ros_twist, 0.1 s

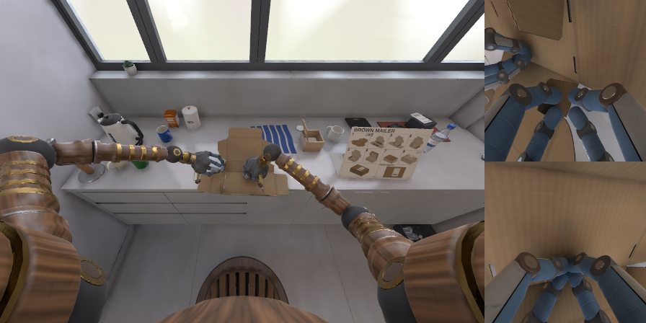R 638 -36 19, 15 35 -92, 64 67 36, 0, tips 0 -5 175, 9 4 178, 0 13 181, -9 4 177. L 672 129 62, 24 -69 -69, -55 49 -68, 20, tips 0 19 179, 20 0 178, 0 -20 179, -20 0 179. Base. Head 0 52. Camera 109 0 828, 62 0 -78, 0 -100 0

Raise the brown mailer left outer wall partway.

right_twist: {linear: {x: 0.000, y: 0.000, z: 0.000}, angular: {x: 0.00, y: 0.00, z: 0.00}}
right_gripper: {position: 0.000}
right_thumb: {thumb_x: 0.000, thumb_y: 0.000, thumb_z: 0.000}
right_index: {index_x: 0.000, index_y: 0.000, index_z: 0.000}
right_middle: {middle_x: 0.000, middle_y: 0.000, middle_z: 0.000}
right_ring: {ring_x: 0.000, ring_y: 0.000, ring_z: 0.000}
left_twist: {linear: {x: 0.039, y: 0.096, z: 0.005}, angular: {x: -0.07, y: 0.11, z: 0.04}}
left_gripper: {position: 0.010}
left_thumb: {thumb_x: 0.000, thumb_y: 0.000, thumb_z: 0.000}
left_index: {index_x: 0.000, index_y: 0.000, index_z: 0.000}
left_middle: {middle_x: 0.000, middle_y: 0.000, middle_z: 0.000}
left_ring: {ring_x: 0.000, ring_y: 0.000, ring_z: 0.000}
cmd_vel: {linear: {x: 0.000, y: 0.000}, angular: {z: 0.00}}
head: {pan: 0.00, tilt: 0.00}
